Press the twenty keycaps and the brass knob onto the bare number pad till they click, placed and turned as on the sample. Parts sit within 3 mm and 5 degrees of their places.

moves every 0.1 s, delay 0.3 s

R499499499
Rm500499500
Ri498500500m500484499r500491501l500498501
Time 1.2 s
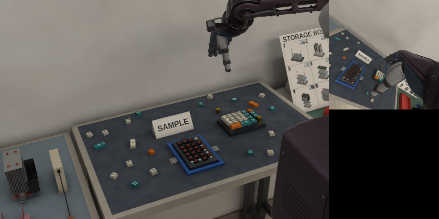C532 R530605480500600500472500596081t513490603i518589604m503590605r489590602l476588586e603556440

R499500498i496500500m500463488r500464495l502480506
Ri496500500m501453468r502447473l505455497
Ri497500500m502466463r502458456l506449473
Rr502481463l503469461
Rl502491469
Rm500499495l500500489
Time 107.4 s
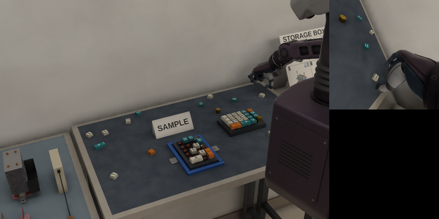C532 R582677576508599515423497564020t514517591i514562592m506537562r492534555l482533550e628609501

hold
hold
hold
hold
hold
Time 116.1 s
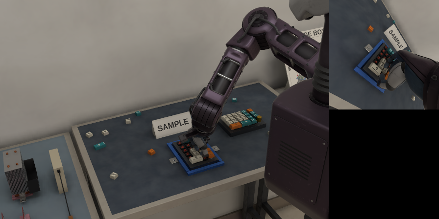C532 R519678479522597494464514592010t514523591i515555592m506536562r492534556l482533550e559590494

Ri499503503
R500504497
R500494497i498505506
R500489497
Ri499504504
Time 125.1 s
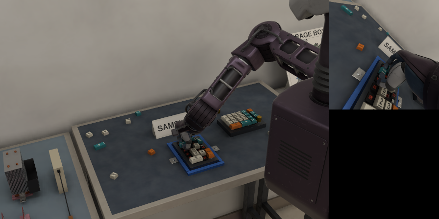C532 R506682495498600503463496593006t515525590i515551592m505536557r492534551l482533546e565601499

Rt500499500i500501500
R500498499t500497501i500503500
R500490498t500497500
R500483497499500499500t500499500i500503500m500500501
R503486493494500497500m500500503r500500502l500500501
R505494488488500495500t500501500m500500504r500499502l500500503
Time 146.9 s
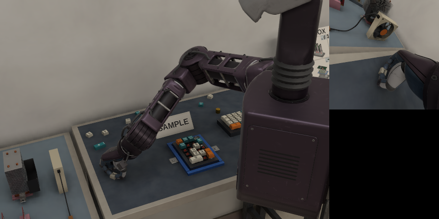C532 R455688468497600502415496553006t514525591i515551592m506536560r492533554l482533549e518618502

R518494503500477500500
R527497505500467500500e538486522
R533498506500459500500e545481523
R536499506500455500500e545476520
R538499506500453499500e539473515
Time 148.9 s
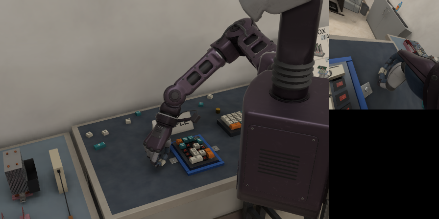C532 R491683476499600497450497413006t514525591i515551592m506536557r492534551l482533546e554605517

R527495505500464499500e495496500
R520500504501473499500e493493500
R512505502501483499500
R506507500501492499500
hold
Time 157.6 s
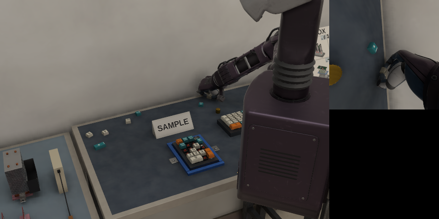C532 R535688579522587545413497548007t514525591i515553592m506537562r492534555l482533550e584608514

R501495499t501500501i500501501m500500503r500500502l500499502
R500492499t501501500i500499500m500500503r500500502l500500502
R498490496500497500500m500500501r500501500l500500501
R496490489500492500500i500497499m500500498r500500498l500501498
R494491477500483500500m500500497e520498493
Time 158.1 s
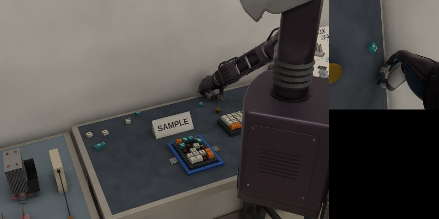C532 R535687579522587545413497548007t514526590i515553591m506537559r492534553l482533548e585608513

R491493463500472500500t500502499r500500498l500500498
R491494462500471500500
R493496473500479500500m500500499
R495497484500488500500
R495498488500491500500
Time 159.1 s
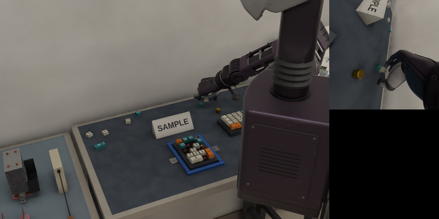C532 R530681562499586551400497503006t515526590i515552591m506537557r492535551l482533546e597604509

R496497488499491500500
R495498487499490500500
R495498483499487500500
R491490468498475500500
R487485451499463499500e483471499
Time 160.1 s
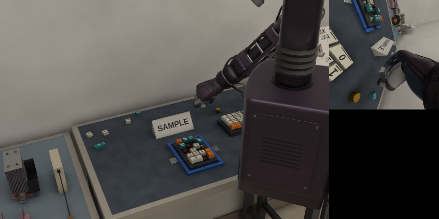C532 R523676540471586542415497447006t515526590i515552591m506537557r492534551l482533546e588586511

R482501443500452500500
R481501444500453500500
R481500446500455500500
R484501456500463500500
R488502468500473501500e456496498
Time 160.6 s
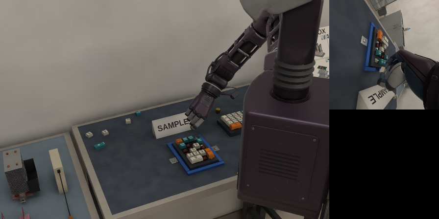C532 R514677510450586507482497402006t515526590i515552591m506537557r492534551l482534546e574586514

R493504481499485501500
R497506490499493500500
R500504497500498500500
hold
hold
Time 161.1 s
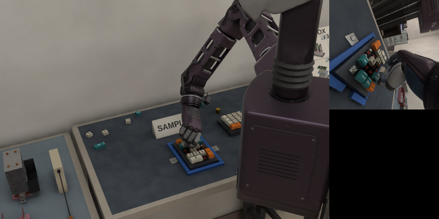C532 R507678490454586479538497407006t515526590i515552591m506537557r492534551l482534546e553585514

hold
hold
R500500500500499500500
R500501500
R499501500500499500500
R500501499
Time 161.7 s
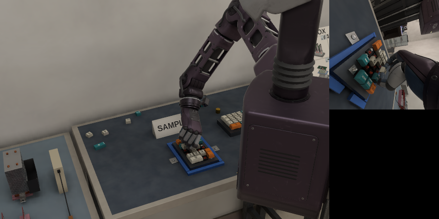C532 R507679489455586478539497408006t515526590i515552591m506537557r492534551l482534546e552586514

hold
hold
hold
R500500499t500501500i500499500
Rt501500500i500499500
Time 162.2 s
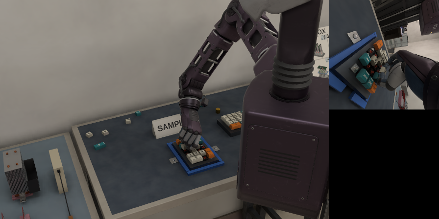C532 R507680489455586477541497409006t515526590i515552591m506537557r492534551l482534546e551586514

Rt500498500i500502500
hold
R500494499
R499489500501500500500i500501500m500500502r500500501l500500501
R496490504506502502500m500500503r500499502
R494495508511505504500i500501500m500500504r500499504l500500501
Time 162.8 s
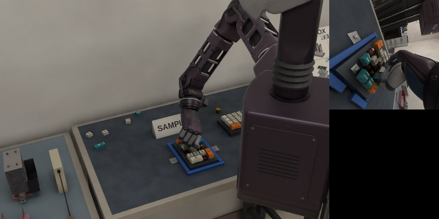C532 R507680489455586477541497409008t515525590i515554591m506537557r492534551l482534546e551587515

R494499508511505505500m500500503l500500501
R496500506508504503500m499500503l501499503
Rt500499501r500500501
hold
hold
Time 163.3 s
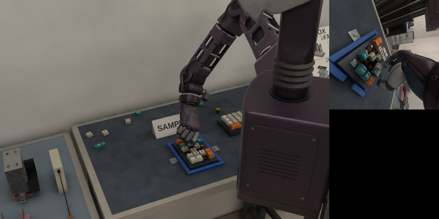C532 R505677492450586489536509407009t515524590i515555591m506536561r492533554l482534547e554582514

R505499492492492497500l500500501
R509500485486484494500
R507506488488487495500
R503510494
R501508498
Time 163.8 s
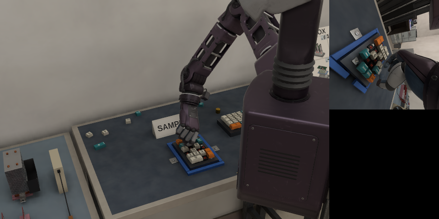C532 R505677492451586488537509408010t515523591i515555591m505536562r492533555l482533550e553582514

hold
hold
hold
R500500499t500505500i500496501
R501501499500499499500
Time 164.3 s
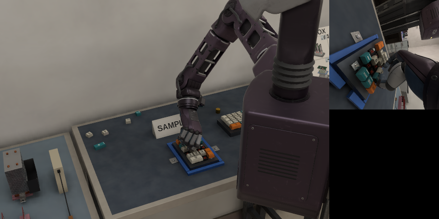C532 R507680489457586474548497412010t515523591i515555591m505536562r492533555l482533550e549587514

Ri500495500
Ri501494500
Rt500497500
Ri500495500
Rt501500499i500498499
R499500499t501503498i501497497m500500498r500501498l500500498
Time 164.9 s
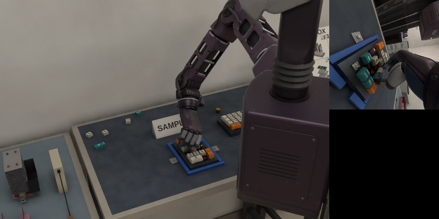C532 R507680489458587473549497413004t514527591i515550592m505536562r492533555l482533550e548587514

R499500499500503500500m500500497r500500497
R500500499500506500500t501504499i501496498
R501500499500507500500m500500497r500500498l500500498
R501500499501506500500i500495498r500500498
R500500499501504500500m501500497l500500498
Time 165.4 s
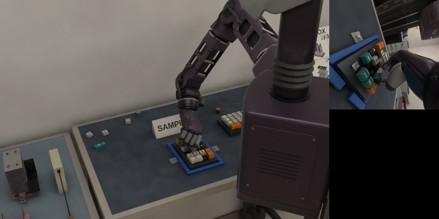C532 R507680489458587474548497412004t515526590i516548592m505536561r492534553l482533549e549587514

hold
Rm500501498r499501499l500501498
hold
hold
Rt500502499i500498499
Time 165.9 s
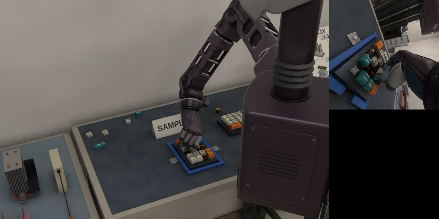C532 R507680489456587478540497408004t514526591i515548592m506536556r492533551l482533546e551586515

R500499499t499500500i500499500m500499501r501499500l500499501
Rt500498500i500502500
R500498499t500495501i499505500
R500494499t500496500i499508500m500500501r500500501l500500501
R499490500501501501500t500499500m500500503r500500503
R496491505505503503500i500503499m500500504l501500503
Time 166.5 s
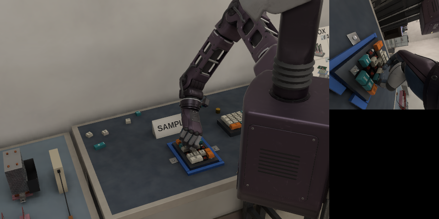C532 R507680489456587478540497408006t514524591i515549592m505536556r492534550l482533546e551586515

R493495509510505505500t500502500m500500504r499500503l501500503
R493499509510505504500m500500503r499500503
R495500506507504503500r500500502
R497500503l500500501
hold
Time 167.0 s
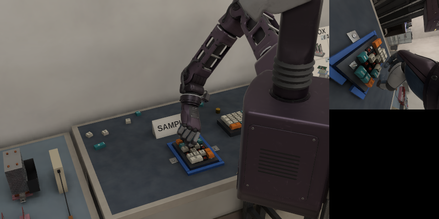C532 R505677492451586488535507407011t514523591i515556591m505536561r492533554l482533549e554583514

R500499499501500500500
hold
R500499499m500500501
R500502499500502500500
R501507500500506500500
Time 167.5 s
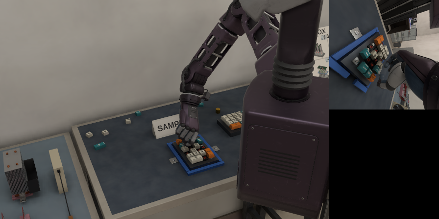C532 R504677493449586493533512406010t514524591i515556591m505536562r492533555l482533550e555582514

R501512499500507500500
R501514499
R500512499
R501510501
R501503502i499502504
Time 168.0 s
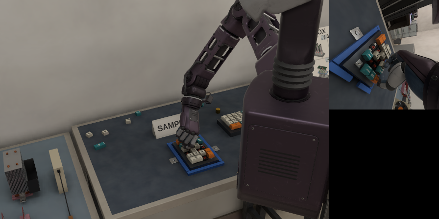C532 R505680493449586496527512404009t514524591i515555590m505536563r492533555l482533550e556583514

R501493503i499503506
R501489502i499503505
R499491499
Ri500500499
Ri500499498
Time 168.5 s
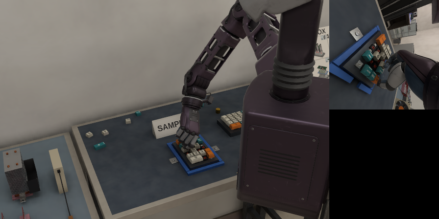C532 R505679494449586496526511404010t514524591i514556593m505536563r492533555l482533550e556584514

R500499499
hold
R501498499500501500500t500494500i499506500
R502492500500503499500
R506486500500507498500t500495500
R516486502499518496500
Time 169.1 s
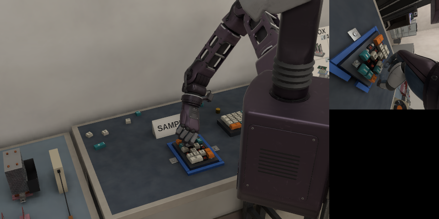C532 R505677494449586497526512404010t514523591i514556592m505536563r492533555l482533550e557582514

R528490505498531493500
R539494508496542491500
R547497510494548491500
R553499512491550492500
R558500515490550492500
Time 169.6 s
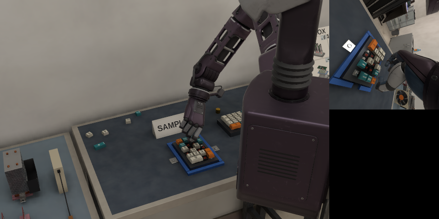C532 R511672495454588507503510401019t514517591i514562592m505536563r492533555l482533550e565576512

R562500517490548494500
R567500518490546496500e549491470
R569500518491540498500e540491471
R569501519493533498500e529492475
R564507518495524499500e521500484
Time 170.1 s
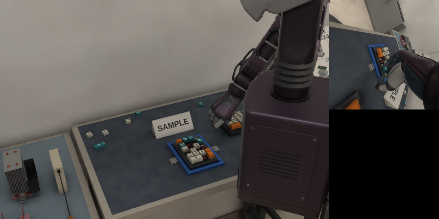C532 R539672503480596522428501431019t514517591i514562592m505536563r492533555l482533550e593571503

R556515515496515499500e514510494
R540524511498508499500e509520504
R524529507
R509524503
R503516501
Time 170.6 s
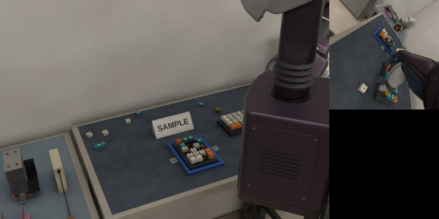C532 R571675512492598517403496476019t514517591i514562592m505536563r492533555l482533550e608570493

R500507499
R499502499500500500500
hold
hold
hold
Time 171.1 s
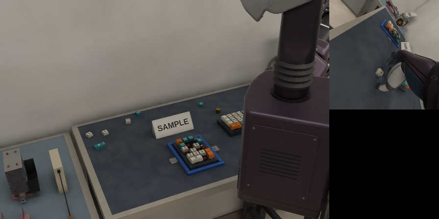C532 R578685514493598517402497479019t514517591i514562592m505536563r492533555l482533550e609579496

hold
hold
R498500500
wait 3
R499506500t501511500i502489500
R499512501500499499500t500503499i500497499m500500499
R499510501t500503499i500496499m500501500
Ri500495500
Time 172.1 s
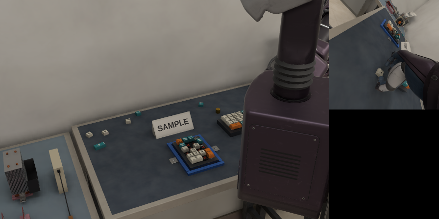C532 R578685514493598516402496479019t514517591i514562592m505536563r492533555l482533550e609579496

R499500499t500501500i500495500
Rt501502500i501496500
Rt500504501
Rt500504500i500499500
Rt500500499i500498499
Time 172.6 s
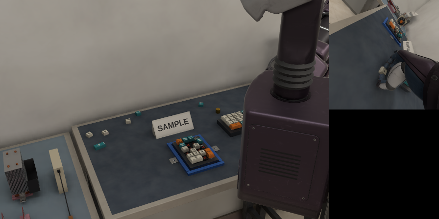C532 R578688515493598516403497478009t514523590i515553592m505537562r492533555l482533550e609582498

Rt500501498i500496498m500499498r500501498l500500499
R499499499m500500497r500500498l500500498
R499497499m500500497r500500497
R498494499m500500497l500500498
R497491499m500500497r500500498l500500498
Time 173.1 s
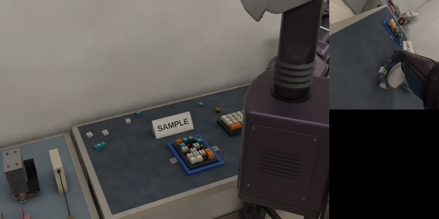C532 R578688515493598516403497478007t514524590i515551591m505537562r492534555l482533550e609582498

R493490496500496500500r500501498
R488491492500489500500l500501499
R476494485500479500500
R464497479500469500500
R455499473500461500500
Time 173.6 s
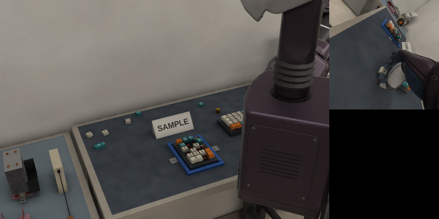C532 R577685514493598516403497476007t514525590i515551591m505537557r492534551l482533546e609579497

R450499470500456500500
R448498469500455500500
R448497469500455500500
R449491470500456500500
R451486471500458500500e465509514
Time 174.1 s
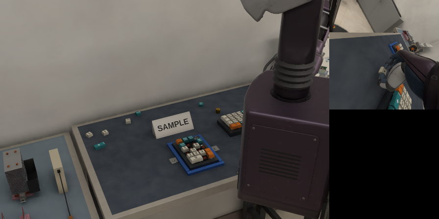C532 R559684503486598510430497429007t514525590i515551591m505537557r492535550l482534546e597578504

R456485474500461500500
R460488477500465501500
R464491480500469501500
R468496483500474501500
R474501486500480500500
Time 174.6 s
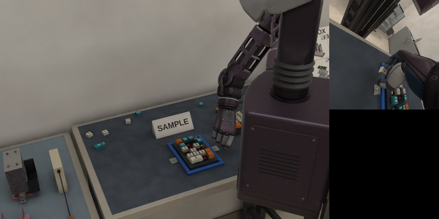C532 R535679488483599498497497400007t514525590i515551591m505537557r492535550l482534546e578582512

R484505490499488501500
R493506494499494501500
hold
hold
hold
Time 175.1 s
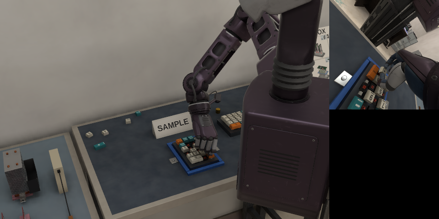C532 R522678480486599491537497407007t514525590i515551591m505537557r492535550l482534546e559586515

hold
hold
R499500499500502500500
R499501499500503500500
R499502499
hold
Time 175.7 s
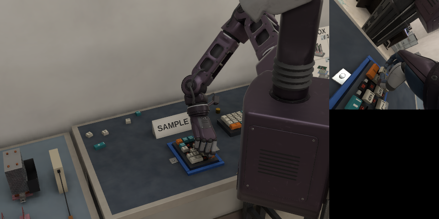C532 R521679480485598491539497408007t514525590i515551591m505537557r492535550l482534546e558587515

hold
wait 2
R500500499
Ri500498500
R500501499t500501500i500499500
Rt500499500i500501500
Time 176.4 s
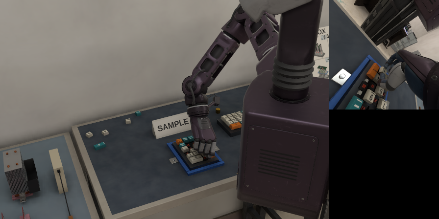C532 R521680480485598491536497407007t514525590i515551591m505537557r492535550l482534546e558587515

Rt500497500i500502499
R500499499
R500494499i500501500
R500490499501500500500t500501500i500502500m500500502r500500502l500500501
R497492504507501503500m500500504l500499502
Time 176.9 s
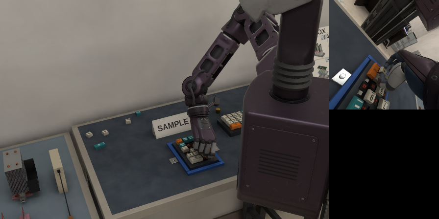C532 R521680480485598491536497407009t514523590i515553591m505537557r492535550l482534546e558588515

R495496509512502505500m500500504l501499502
R495499510512502505500m500500503r500500502l501499502
R496499507508501503500l500499502
R498499503504500501500m500500501
Rr500500502l500500501
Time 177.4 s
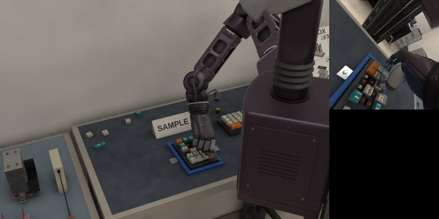C532 R520677482481598501534508406010t514523590i515555591m505537561r492535552l482533548e559583514

hold
hold
Rr500499501
hold
R501501498
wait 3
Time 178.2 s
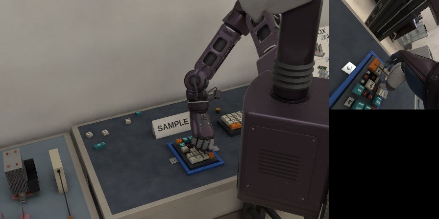C532 R519677484479598507534514407010t514523590i515555591m505537562r492534556l482533550e558580514

R499504500501502500500
R498508501501503500500
R499513500
R500514499
R500511500i499502502
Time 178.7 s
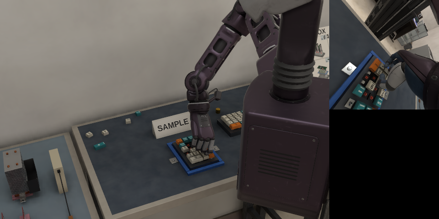C532 R519679484479598507532514406010t514523590i515555591m505537562r492533556l482533550e558581514

R500507502
R500497503i498506507
R500488502i498507507
R499489500i498506506
Ri500501501
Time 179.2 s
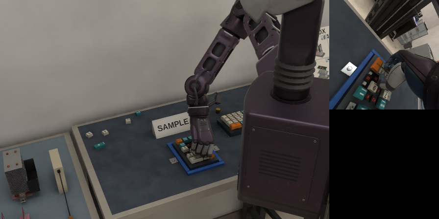C532 R519681484480598507532514406008t514523590i515552587m505537562r492533556l482533550e556583514

R500498498i500498498
R500499499i501497497
hold
hold
R500489499t500500501
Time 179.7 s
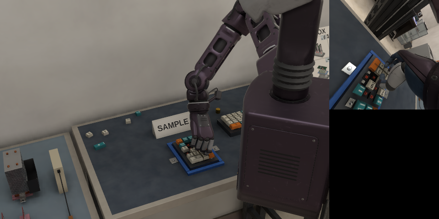C532 R519678484479598508531514406011t514523590i514557593m505537562r492533556l482533550e558580514

R499478499500500499500
R499467499498501494500
R498462499496501489500
R498463500495501487500
R498469500495500488500
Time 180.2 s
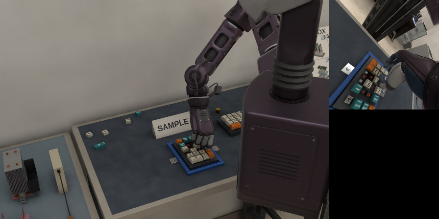C532 R519672484480598508532514406010t514523591i515555592m505537562r492533556l482533550e560578513

R498478500496500491500
R499486499497500494500
R499494499
hold
hold
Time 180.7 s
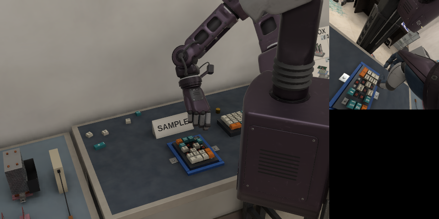C532 R519657484498600500532501405010t514523591i515555592m505537562r492533556l482533550e559570510

hold
R500500499500501500500
R499499500500502501500
R497499501500505502500
R495498503500509504500
R492497505499514506500e515502501
R490496507498518507500e519502501
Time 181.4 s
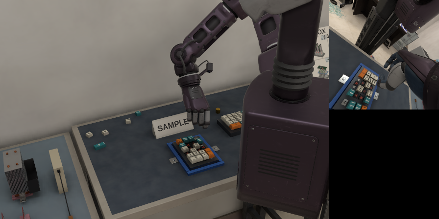C532 R519656484499600499531500405010t514523591i515555592m505537562r492533556l482533550e559570509

R487496509497522508500e522505501
R485495512496525510500e527509502
R482494515494528512500e529512502
R480493518493531512500
R479494521491533512500
